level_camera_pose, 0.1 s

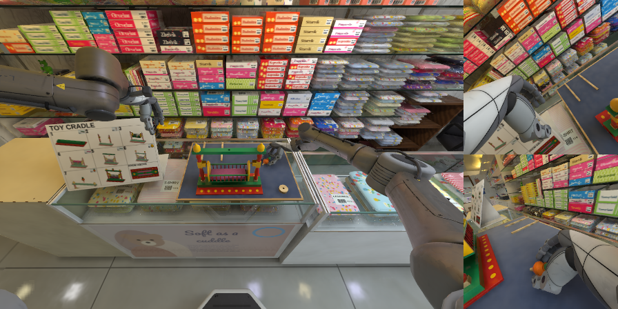R 184 585 574, -56 73 -39, -57 0 82, 36, tips 15 28 133, 25 78 135, 7 82 134, -11 44 69. L -273 306 477, 0 100 -1, 1 -1 -100, 47, tips 13 -19 134, 25 -82 136, 6 -82 135, -11 -43 71. Base. Head 0 43. Camera 1485, 0 68 73, 100 0 0
R546646394444573461443500582036t500500500i500500500m500500500r500500500 L432576369500600499501499400047t500500500i500500500m500500500r500500500 B500500500 E500500

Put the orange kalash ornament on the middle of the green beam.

R546647394446575461442501582045t499492501i501504501m499500501r500500503 L432577369500600499501499400047t500501500 E501500
